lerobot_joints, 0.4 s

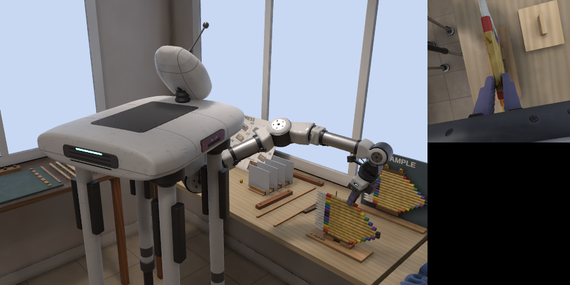R joints 43 116 110 64 62 106 -171, 451 -531 980, 12 34 -93, 94 -33 0, 13. Torso joints 573. Base. Camera -920 -713 1665, 83 45 -33, 48 -88 -1
{"j1.pos": 42.7, "j2.pos": 115.6, "j3.pos": 109.7, "j4.pos": 63.6, "j5.pos": 61.8, "j6.pos": 106.5, "j7.pos": -170.7, "grip.pos": 12, "t1.pos": 573.1, "forward.pos": 0.0, "left.pos": 0.0, "turn_left.pos": 0.0}

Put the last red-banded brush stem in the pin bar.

{"j1.pos": 42.8, "j2.pos": 115.6, "j3.pos": 109.7, "j4.pos": 63.5, "j5.pos": 61.8, "j6.pos": 106.5, "j7.pos": -170.7, "grip.pos": 48, "t1.pos": 573.1, "forward.pos": 0.1, "left.pos": 0.1, "turn_left.pos": 0.0}
